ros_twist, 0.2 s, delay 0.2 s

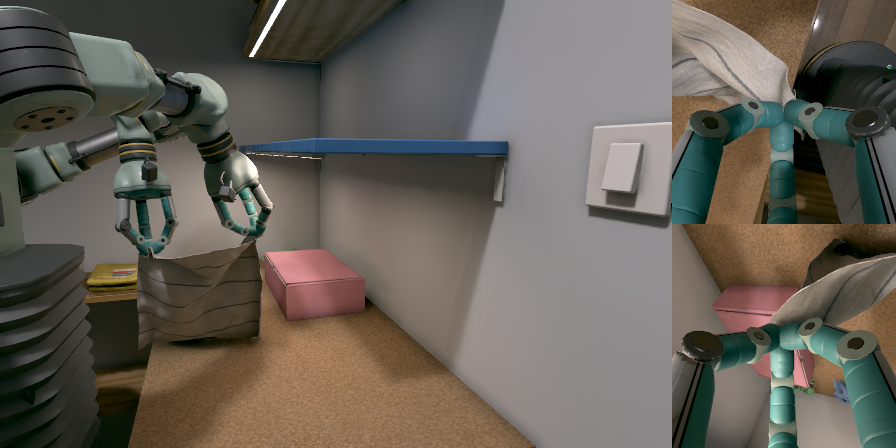R 561 -61 244, 37 27 -89, -79 60 -14, 0, tips 0 -8 144, 6 0 141, -9 4 143. L 381 -71 217, 10 -24 -97, -65 -75 12, 0, tips 0 9 143, 5 -5 143, -5 -5 143. Base. Camera 529 -835 385, 23 96 -17, 97 -23 1

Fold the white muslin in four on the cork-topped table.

right_twist: {linear: {x: 0.001, y: -0.003, z: 0.050}, angular: {x: 0.00, y: 0.00, z: 0.00}}
right_gripper: {position: 0.010}
right_thumb: {thumb_x: 0.000, thumb_y: 0.000, thumb_z: 0.000}
right_index: {index_x: 0.000, index_y: 0.000, index_z: 0.000}
right_middle: {middle_x: 0.000, middle_y: 0.000, middle_z: 0.000}
left_twist: {linear: {x: 0.004, y: -0.003, z: 0.054}, angular: {x: 0.00, y: 0.00, z: 0.00}}
left_gripper: {position: 0.011}
left_thumb: {thumb_x: 0.000, thumb_y: 0.000, thumb_z: 0.000}
left_index: {index_x: 0.000, index_y: 0.000, index_z: 0.000}
left_middle: {middle_x: 0.000, middle_y: 0.000, middle_z: 0.000}
cmd_vel: {linear: {x: 0.000, y: 0.000}, angular: {z: 0.00}}
